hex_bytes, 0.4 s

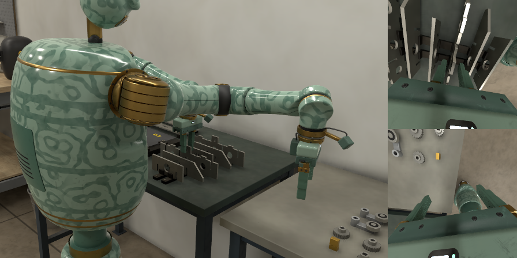R 295 461 958, 0 100 0, -38 0 -92, 110. L -7 562 1442, 0 100 0, -68 0 -74, 28. Base. Camera 650, 1 32 95, 100 -3 0

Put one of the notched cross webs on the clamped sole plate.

8008008008008008000008018018C1800800800BF1800800800
